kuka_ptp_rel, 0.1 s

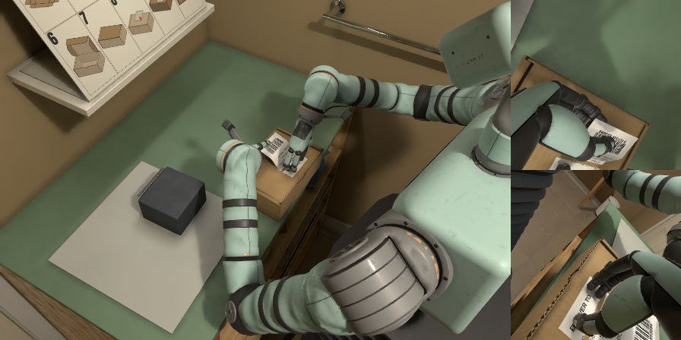R joints 42 34 -38 106 -132 97 108, 392 -55 903, 0 0 -100, -18 98 0, 31, tips 12 18 105, 18 61 105, 4 61 105. L joints 30 17 -25 107 74 -92 159, 467 -12 933, 14 -97 -19, -28 -22 93, 14, tips 13 -27 104, 18 -54 105, 4 -52 105. Torso joints 278. Base. Camera 4 512 1695, 43 -46 -77, -70 -71 3

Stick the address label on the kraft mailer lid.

R: GRIP(31.1)
L: GRIP(13.0)
